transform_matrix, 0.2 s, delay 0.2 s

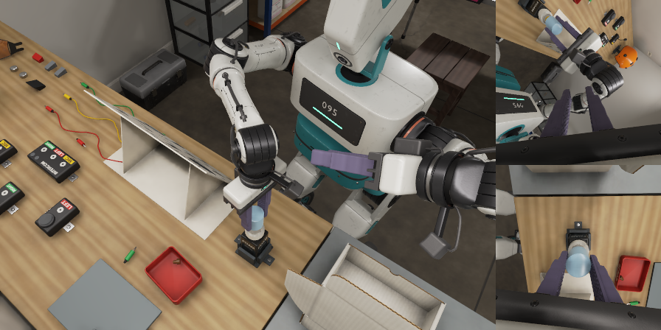R 460 77 174, 0 0 -100, 100 7 0, 39. L 396 177 439, 9 -84 -53, 84 -23 50, 28. Base. Camera 733 377 919, -39 -45 -80, -76 65 0
right matrix: -0.065 0.998 -0.001 0.460 0.998 0.065 -0.001 0.077 -0.001 -0.001 -1.000 0.174; gripper: 0.039
left matrix: 0.543 0.835 0.088 0.396 0.489 -0.229 -0.842 0.177 -0.683 0.500 -0.533 0.439; gripper: 0.028
base: 0.000 0.000 0.000

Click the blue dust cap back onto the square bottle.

right matrix: -0.065 0.998 0.000 0.460 0.998 0.065 -0.002 0.078 -0.002 0.000 -1.000 0.164; gripper: 0.001
left matrix: 0.543 0.835 0.088 0.396 0.490 -0.230 -0.840 0.177 -0.681 0.500 -0.535 0.440
